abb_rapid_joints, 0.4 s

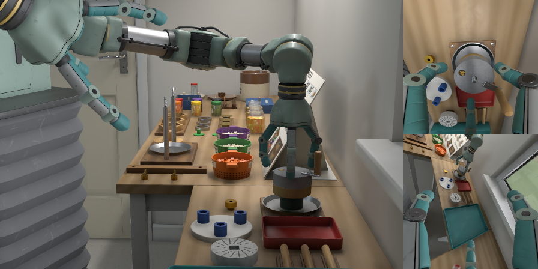R joints 55 44 -19 122 -112 98 -131, 455 -126 1199, 27 81 -51, 96 -27 8, 142, tips 0 -82 147, 71 41 147, -71 41 147. L joints 67 60 -68 87 -138 112 39, 505 427 933, -1 0 -100, 63 77 -1, 97, tips 0 57 147, 49 -29 147, -49 -28 147. Torso joints 415. Base. Camera 881 -715 1277, -45 87 -22, 89 46 -1
T_ROB_R: MoveAbsJ [55.1,44.0,-18.8,122.5,-111.9,97.7,-131.0], vmax, fine, tool0;
T_ROB_R: g_MoveTo 142.1;
T_ROB_R: Set_thumb [0.0,-81.8,146.7];
T_ROB_R: Set_index [70.7,40.8,146.7];
T_ROB_R: Set_middle [-70.7,40.8,146.7];
T_ROB_L: MoveAbsJ [67.3,59.7,-67.8,87.1,-137.7,111.9,39.2], vmax, fine, tool0;
T_ROB_L: g_MoveTo 97.5;
T_ROB_L: Set_thumb [0.0,56.8,146.5];
T_ROB_L: Set_index [49.0,-28.6,146.9];
T_ROB_L: Set_middle [-49.1,-28.3,146.9];
Set_torso [415.4];
Set_base [0.0,0.0,0.0];

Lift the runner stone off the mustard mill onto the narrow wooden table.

T_ROB_L: MoveAbsJ [65.4,58.4,-67.9,84.6,-137.6,108.6,37.0], vmax, fine, tool0;
T_ROB_L: g_MoveTo 82.9;
T_ROB_L: Set_thumb [0.0,48.6,146.5];
T_ROB_L: Set_index [42.2,-24.1,146.9];
T_ROB_L: Set_middle [-42.4,-24.8,146.9];
Set_base [0.1,0.0,0.0];
